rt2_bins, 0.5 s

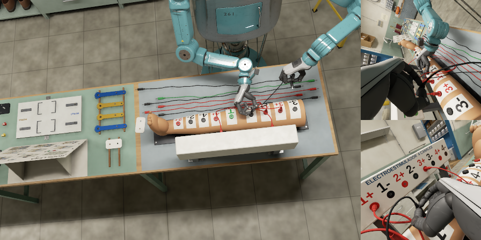R 522 10 161, 83 46 -32, 49 -87 2, 1, tips 18 33 107, 19 55 109, 7 44 65. L 446 181 276, 39 0 -92, 1 100 0, 1, tips 17 -35 107, 19 -58 107, 7 -45 65. Base. Camera 1070 -141 1808, -32 -10 -94, 8 99 -13

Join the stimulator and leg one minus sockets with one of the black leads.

0 128 128 125 128 128 128 255 128 132 127 129 125 126 128 128 128 128 128 128 128 128 128 255 128 128 128 128 128 128 128 128 128 128 128 128
